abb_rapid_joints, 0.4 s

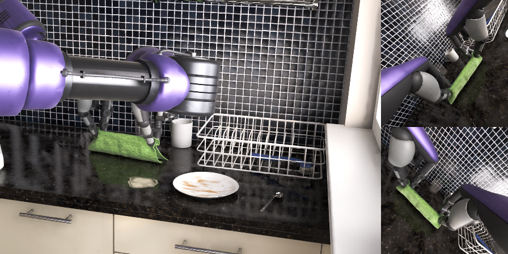R joints 84 -3 -95 78 -136 48 -130, 779 321 97, 19 13 -97, 65 73 22, 0, tips 26 67 218, 42 91 220, 10 90 220, -18 75 98, -39 73 89. L joints -45 122 20 135 25 -61 110, 660 490 96, 18 10 -98, -96 -20 -19, 0, tips 25 -66 218, 42 -88 220, 11 -91 220, -17 -75 98, -39 -73 89. Torso joints 506. Camera -12 -1170 614, 52 81 -27, 85 -53 4
T_ROB_R: MoveAbsJ [84.1,-3.0,-94.6,77.7,-136.0,47.6,-130.4], vmax, fine, tool0;
T_ROB_R: g_MoveTo 0.0;
T_ROB_R: Set_thumb [26.2,66.9,217.8];
T_ROB_R: Set_index [42.2,90.8,219.6];
T_ROB_R: Set_middle [10.2,90.4,220.3];
T_ROB_R: Set_ring [-17.8,75.5,97.7];
T_ROB_R: Set_little [-38.9,73.3,88.7];
T_ROB_L: MoveAbsJ [-45.0,121.8,20.1,134.7,25.2,-60.5,110.5], vmax, fine, tool0;
T_ROB_L: g_MoveTo 0.0;
T_ROB_L: Set_thumb [25.3,-65.6,218.1];
T_ROB_L: Set_index [42.0,-88.4,220.2];
T_ROB_L: Set_middle [11.1,-90.9,219.5];
T_ROB_L: Set_ring [-17.3,-74.9,97.9];
T_ROB_L: Set_little [-38.8,-73.2,88.9];
Set_torso [506.3];

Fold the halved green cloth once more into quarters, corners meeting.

T_ROB_R: MoveAbsJ [82.7,-0.7,-95.3,82.9,-140.2,49.4,-126.9], vmax, fine, tool0;
T_ROB_R: Set_thumb [28.7,91.2,209.2];
T_ROB_R: Set_index [38.7,78.5,214.7];
T_ROB_R: Set_middle [9.8,78.3,214.1];
T_ROB_R: Set_ring [-18.1,76.1,97.1];
T_ROB_R: Set_little [-37.7,72.6,88.9];
T_ROB_L: MoveAbsJ [-49.0,122.5,20.8,138.9,20.2,-66.4,114.8], vmax, fine, tool0;
T_ROB_L: Set_thumb [28.2,-90.8,210.1];
T_ROB_L: Set_index [38.2,-75.9,215.6];
T_ROB_L: Set_middle [10.0,-79.6,213.4];
T_ROB_L: Set_ring [-17.4,-74.9,97.6];
T_ROB_L: Set_little [-37.7,-72.5,89.0];
